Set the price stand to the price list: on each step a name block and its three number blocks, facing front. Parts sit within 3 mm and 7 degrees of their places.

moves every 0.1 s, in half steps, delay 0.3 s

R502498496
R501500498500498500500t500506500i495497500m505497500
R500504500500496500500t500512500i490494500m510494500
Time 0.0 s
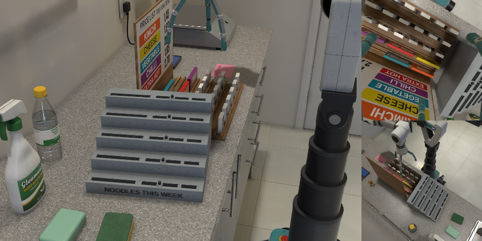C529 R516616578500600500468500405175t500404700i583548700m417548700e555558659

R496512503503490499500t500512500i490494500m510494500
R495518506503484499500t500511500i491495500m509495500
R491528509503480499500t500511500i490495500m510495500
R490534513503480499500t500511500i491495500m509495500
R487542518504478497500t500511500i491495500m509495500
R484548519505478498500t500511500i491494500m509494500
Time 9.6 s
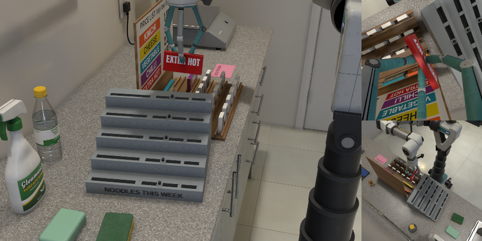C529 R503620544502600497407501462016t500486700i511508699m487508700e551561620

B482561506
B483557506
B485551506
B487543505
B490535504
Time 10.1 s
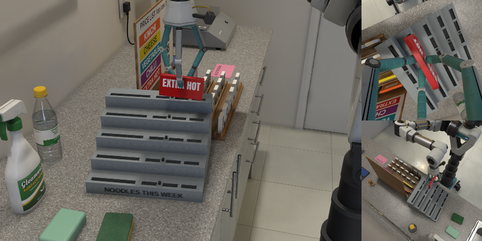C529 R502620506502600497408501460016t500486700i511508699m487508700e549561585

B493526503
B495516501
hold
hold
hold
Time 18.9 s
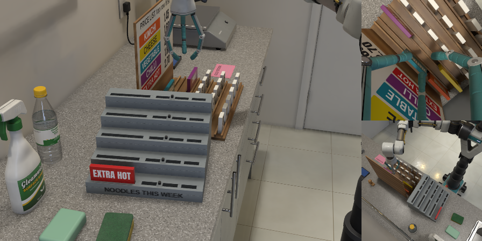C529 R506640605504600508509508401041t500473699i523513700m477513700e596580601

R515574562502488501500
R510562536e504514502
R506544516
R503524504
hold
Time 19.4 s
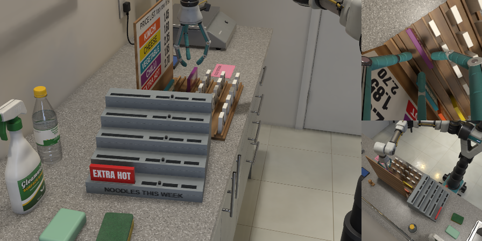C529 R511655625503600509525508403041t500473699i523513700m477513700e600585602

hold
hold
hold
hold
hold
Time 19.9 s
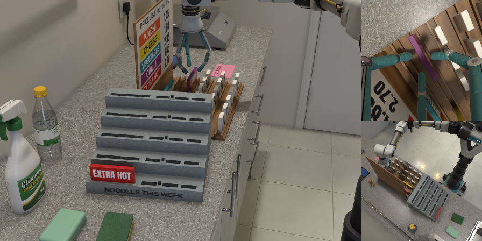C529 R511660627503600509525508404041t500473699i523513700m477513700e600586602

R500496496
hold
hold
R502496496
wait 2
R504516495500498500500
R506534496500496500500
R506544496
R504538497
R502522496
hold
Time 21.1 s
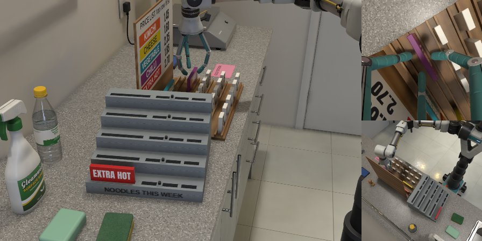C529 R511664627503600509526508404041t500473699i523513700m477513700e600587602

hold
hold
Rt500511500i489493500m510494500
hold
Rt500509500i491495500
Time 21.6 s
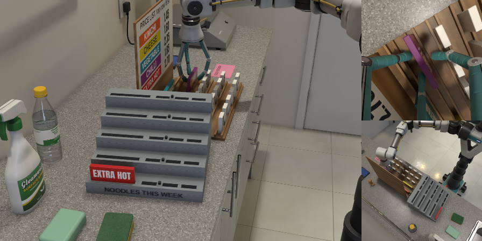C529 R511668627502600509527508404041t500473699i523513700m477513700e600588602

hold
Ri497499499
Ri496498499m502500499
Rt500501500i494497498m503500499
Rt500502500i493497498
Ri493496498m504500499
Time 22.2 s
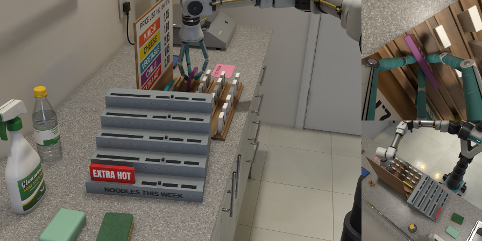C529 R511668627502600509527508404018t500484700i512507700m486508700e600588602

Ri492496498
Ri492496497m505500498
Rt500502499
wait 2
R502476496
R501454494500502500500
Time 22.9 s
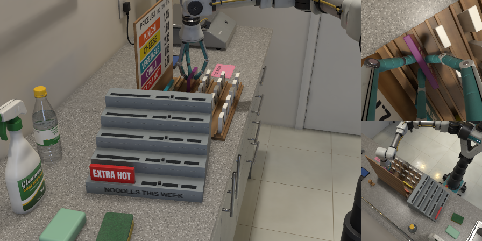C529 R511668627502600509527508404017t500485700i511507700m486507699e600588602

R501424479500508500500
R501406461500516500500
R499398437499528502500
R494402420497536501500e490470498
R488412404497540501500e479472492
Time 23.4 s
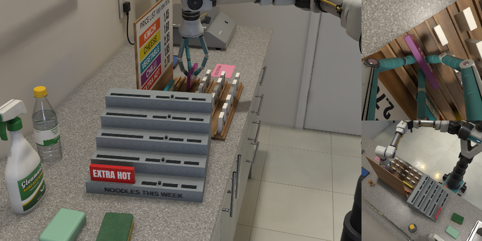C529 R511658624503600509523508403017t500485699i511507700m486507699e601586603

R482420394497538501500e471472491
R476430387497536501500e463478489
R473436383498534499500e454474485
R469442379498532499500
R467448378497532501500
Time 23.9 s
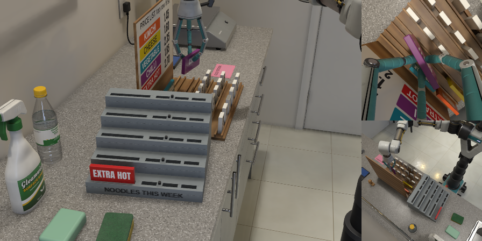C529 R508641606503600507498507400017t500485699i511507700m486507699e597579601

R463454376497532501500
R461458377497530501500
R459464377497530501500
R454468377497530501500e429478462
R454472377497530501500e431474458
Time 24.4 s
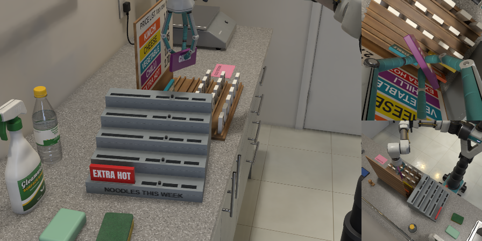C529 R501630581504600505474506404017t500485699i511507700m486507699e584574597

R452476378497530501500
R450482377497530501500
R448486376497530501500
R448490376497530501500
R447496378498530504500e429486435
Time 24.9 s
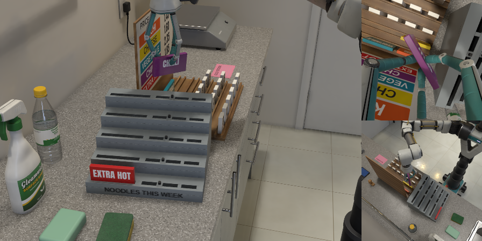C529 R491624554505600503453505412017t500485699i511507700m486507699e568569587

R446502379498532504500
R445508379498534504500
R444516380496538503500
R445526383496540503500
R448536391496542503500e444512427
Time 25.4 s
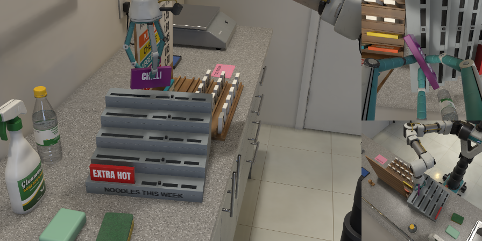C529 R478624528504600501434503425017t500485699i511507700m486507699e552567572

R450548399498542504500e449516429
R456566411498538504500e457524437
R465582424498530504500
R477590447497520501500
R487586467499512502500
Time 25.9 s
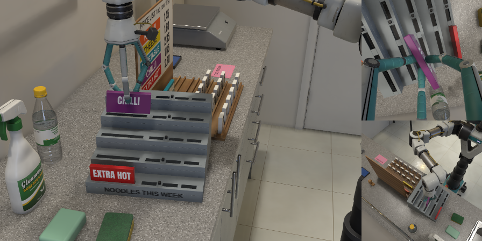C529 R466631504503600498414502449017t500485699i511507700m486507699e539569555

R494570484
R500550491
R502526496
hold
hold
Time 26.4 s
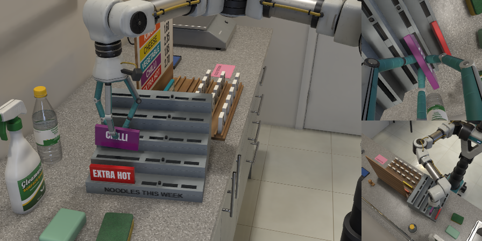C529 R462649495502600497408501460017t500485699i511507700m487507699e535578551

hold
R500502496
R500506496499502497500
R500508496
R502508496
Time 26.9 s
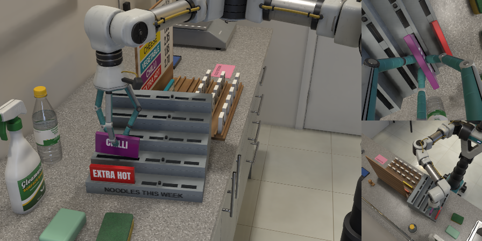C529 R461652495502600497408500460017t500485699i511507700m486507699e535579551

R504506497
R506506496
R504504497501500498500
R501506498500500496500
R496510498499500493500
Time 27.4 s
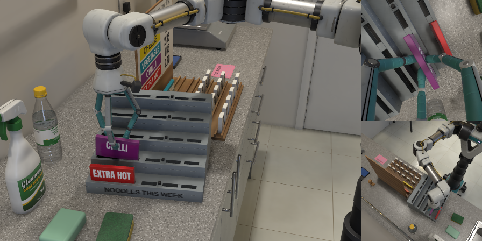C529 R462654495503600497408501461017t500485699i511507700m487507699e535581550

R495512497500500491500
R495512497500500491500
R497508496499500493500
R499504497
R501500498
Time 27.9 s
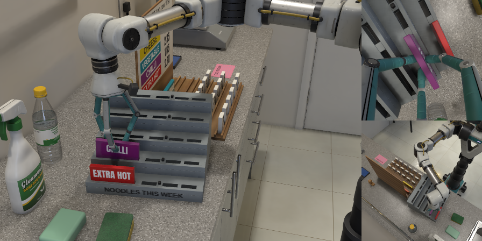C529 R461657495508600496408506461017t500485699i511507700m487507699e533582547

hold
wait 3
R503498499
hold
hold
hold
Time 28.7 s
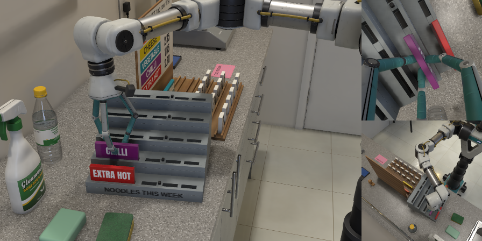C529 R461658495510599496408507461017t500485699i511507700m486507699e533583546

Rt500488500i511506500m489506500
Rt500490499i510506499m490506499
Rt500490499i510506499m490506499
Rt500495500i506504500m495503500
Rt500498501i503501501m499501501
Rt500501501i501500501m501499501
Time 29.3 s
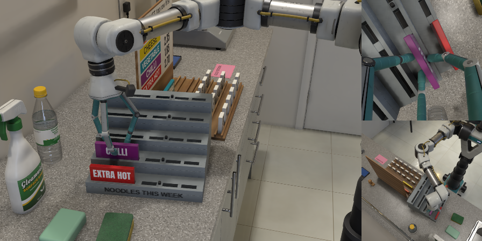C529 R461658495510599496408507461037t500475699i520512699m478513698e533583546

Ri499499500m502499501
hold
hold
hold
R502478496
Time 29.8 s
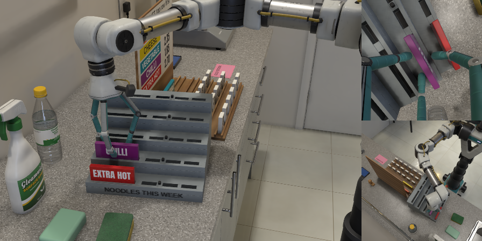C529 R461658495510599496408507461041t500473700i523513699m476514699e533583546

R503456499500498500500e501474498
R510426507502492501500
R522408519504482502500
R536408532504470502500
R545422546505462503500
R552438558505458503500
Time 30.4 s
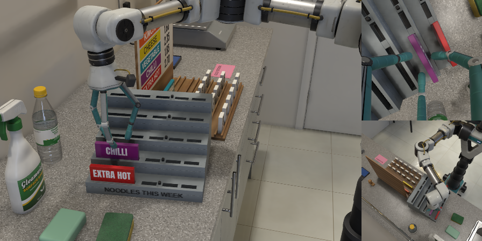C529 R462648497509599497410507457041t500473700i523513699m476514699e534577547

R557448571505456503500e544470570
R560458584505456503500
R562468594505456503500
R562478602505454503500
R559488608507454503500
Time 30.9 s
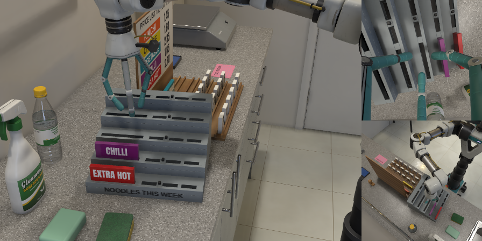C529 R473634511506600503427507432041t500473700i523513699m476514699e543570562

R556496615507456503500
R553504618508456502500e584512580
R546512622506458501500e585514573
R542520622505458503500e584516566
R535526623505458503500
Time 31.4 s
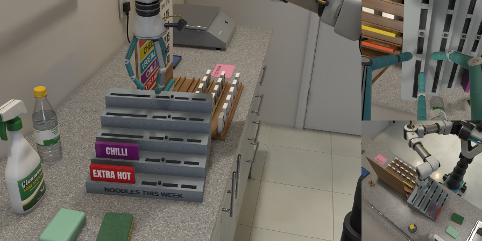C529 R486632538501600509457509410041t500473700i523513699m476514699e559571580

R529532625507458503500
R523536624507456503500
R519540624507456503500
R512544619507456503500
R507548616506456505500e563526530
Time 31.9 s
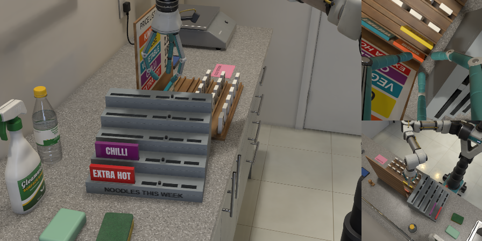C529 R491638563496599512484511402041t500473700i523513699m476514699e577576593

R501552609506458505500e553522523
R497554605506462505500
R495556590505470503500
R493556576504478502500
R494548550504486502500
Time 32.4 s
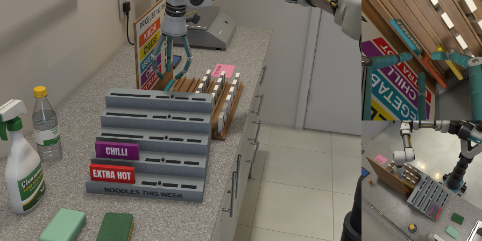C529 R492649589489598513515515402041t500473700i523513699m476514699e590581599

R497538525
R498522508
hold
hold
hold
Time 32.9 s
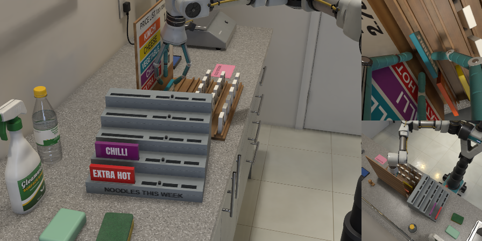C529 R491660600487598514526517405041t500473700i523513699m476514699e592586600

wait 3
R502496496
hold
hold
R502516496
R502534496
R502544496
R502538496
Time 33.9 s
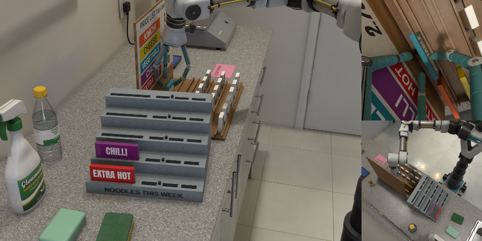C529 R490661600486598514525517405041t500473700i523513699m476514699e592586600

R502524496
hold
hold
hold
hold
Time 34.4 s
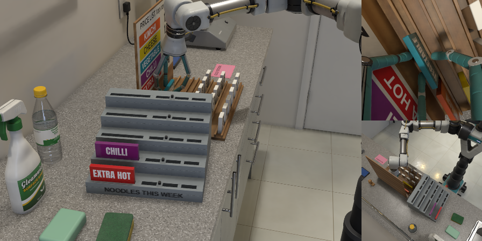C529 R490668600487598514525517405041t500473700i523513699m476514699e592589600

Rt500511500i489494500m510494500
hold
Ri491495500
hold
Rt500501500i497498500
Rt500502500i496497500
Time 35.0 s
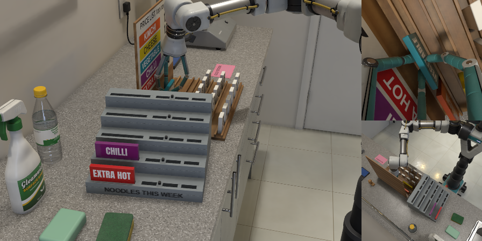C529 R490668600486598514525517405020t500484700i513508699m486508700e592589600

Rt500503500i494496500m502500500
Rt500504499i494496499m503500500
Ri493495498m504500500
Rt500504498i493495496m505500499
Ri493495495
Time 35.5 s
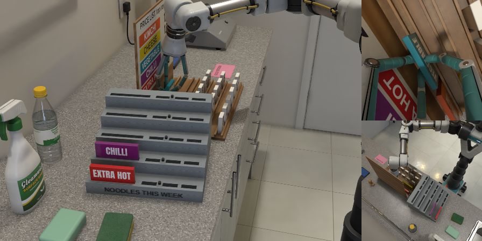C529 R490668600486598514525517405018t500484700i512507701m486508700e592589600

Rm505499497
hold
hold
R502476496
R504452495500504500500
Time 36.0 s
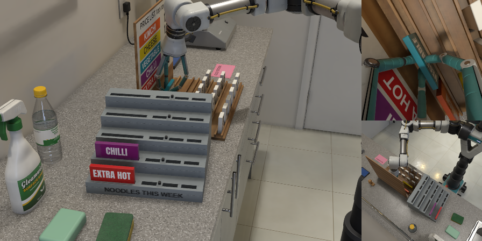C529 R490668600486598514525517405016t500486699i512507699m487507699e592589600

R511418490499510502500e507470503
R521398479497518501500e514462504
R532390466497528501500
R538394452496538500500
R541402437496542498500
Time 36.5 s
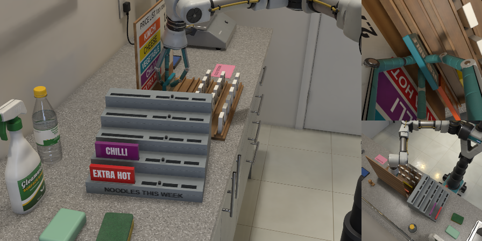C529 R492657599486598514520517404016t500486699i512507699m487507698e593585601

R538408425496546498500
R534416410496546498500
R527424400496546500500
R517430389496546500500e464462483
R507438382496546500500e451460477
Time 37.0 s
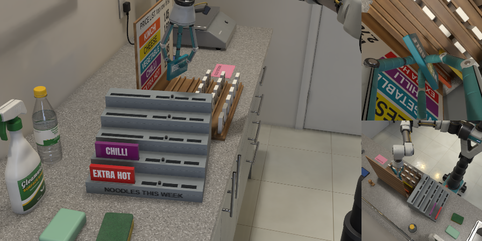C529 R500637586491598515490514402016t500486699i512507699m487507698e594578600

R494448373496546498500
R483456368496546500500
R471468369496546500500
R462476371496544500500
R449486374496544500500e411462436
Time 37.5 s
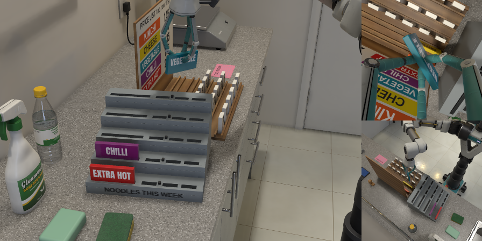C529 R500624557496599515454511412016t500486699i512507699m487507698e582570595

R439496376496544500500e414456428
R432504382496544500500e415464422
R425514387495544502500e413482417
R420526398495546502500e416500416
R414534406495544502500e419510413
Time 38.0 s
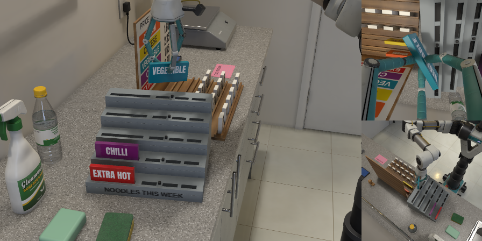C529 R489622533500599513430509429016t500486699i512507699m487507698e561562579

R413548417496538503500
R415560427498532504500
R430570442498522504500
R446570459499514502500
R468562478
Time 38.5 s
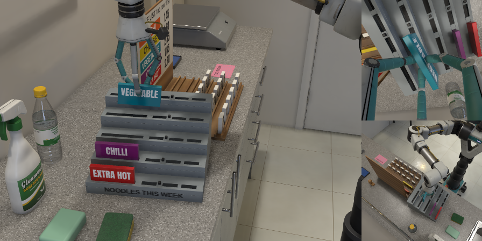C529 R471631514503599510412508454016t500486699i512507699m487507698e543564560

R487546490
R497526496
hold
hold
R502498496499500502500
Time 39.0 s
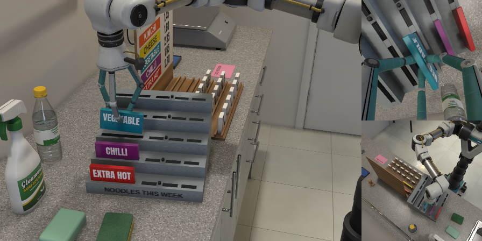C529 R463643508504600509409507460016t500486699i512507699m487507698e538571553

hold
hold
R502498496501502498500
R499502497499506497500
R499504497
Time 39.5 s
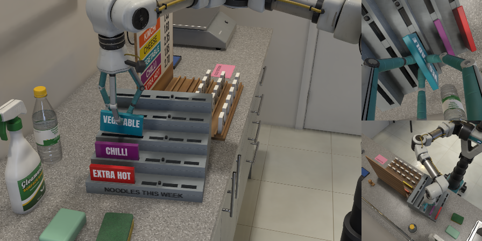C529 R463644509503600509409506460016t500486699i512507699m487507698e538571554

R501506498
R502506496
R504508497
R504506497
R504504497501500498500
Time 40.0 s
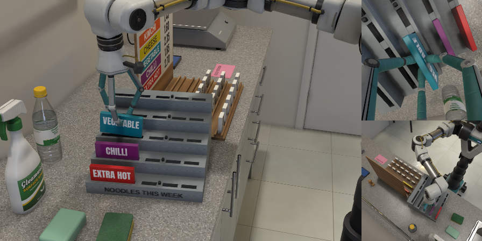C529 R463645509504600508408507462016t500486699i512507699m487507698e537572553

R504504497
R502506496500500496500
R499510497499500493500
R496512498498500490500
R495512497500500491500
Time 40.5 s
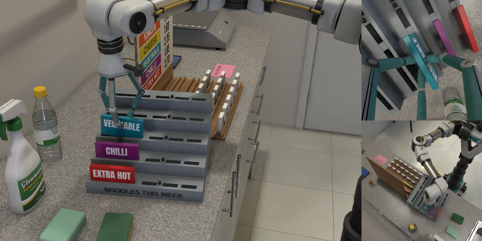C529 R463647508506600508408508462016t500486699i512507699m488507698e537573553

R495508497502500492500
R499504497
Re497498492
R504498497500500500500
hold
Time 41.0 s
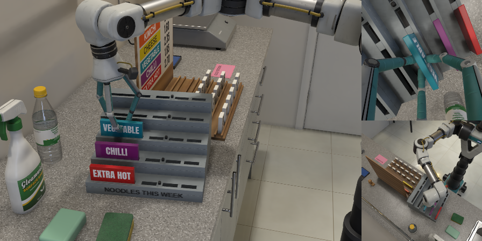C529 R463650509512599508409514462016t500486699i512507699m488507698e535575548

hold
hold
R501498498
Rt500488500i511506500m489506500
Rt500490499i510506499m490506499
Rt500490499i510506499m490506499
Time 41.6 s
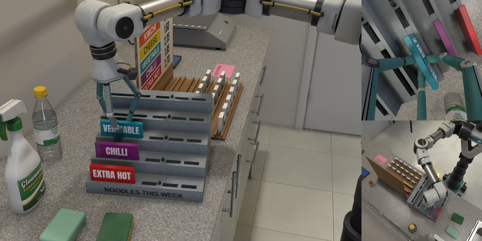C529 R463650509512599508409514462016t500486699i512507699m488507698e535574548

Rt500495500i506504500m495503500
Rt500498501i502501501m498501501
Ri500500502m500500502
Rt500501501i498499501
Rm501499501
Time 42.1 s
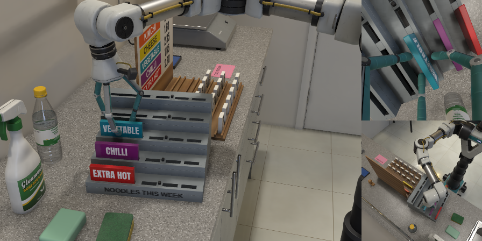C529 R463650509512599508409514462044t500472698i525514698m475514698e535574548

hold
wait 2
R502476496
R503454499500496500500
R507434508498486499500
R516428518498474499500
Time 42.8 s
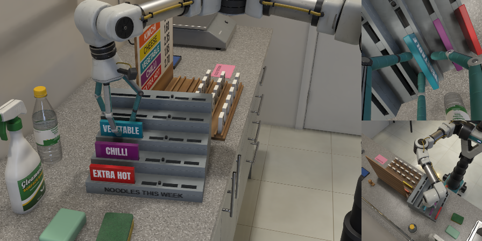C529 R463649509512599508409514462041t500473699i523513699m477513699e535574548

R521434530498464499500
R526446539498458499500e523472535
R530458549498456499500
R535466557497454496500
R540474565497454496500
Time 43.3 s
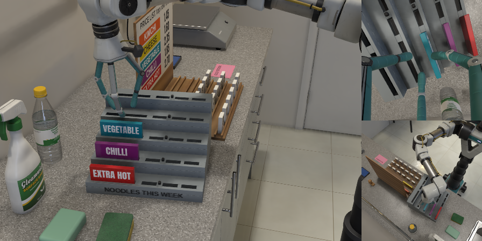C529 R465636513511599508418514445041t500473699i523513699m477513699e538568553

R544480572497454496500
R547488578498454499500
R548494580498452499500
R550502581498452499500e560508570
R550508581497452496500e561512567
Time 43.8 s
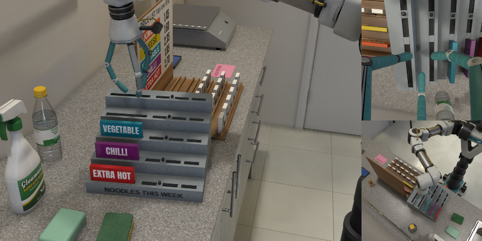C529 R473631528509599510442513420041t500473699i523513699m477513699e547567566

R550516581497454496500e561512562
R549522579497454496500
R546528575498454499500
R543534569498452499500
R539540563498452499500
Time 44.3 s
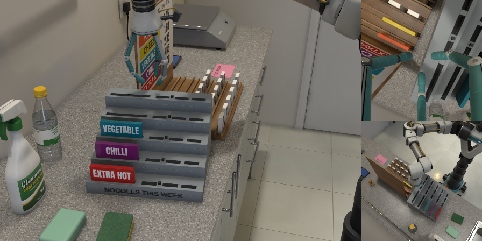C529 R484633547506599510474511404041t500473699i523513699m477513699e561569581

R535546557499454497500
R530552549498456499500
R527560541498460499500
R522570533498468499500
R517578524498476499500e525532516
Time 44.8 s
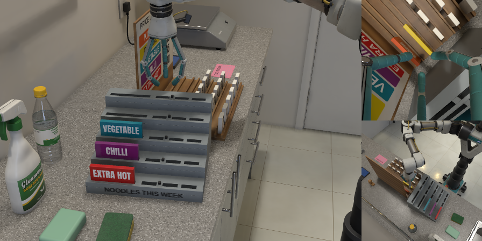C529 R492644562503599510512509401041t500473699i523513699m477513699e573576591

R509570513500486500500
R506552505
R503528499500498500500
hold
hold
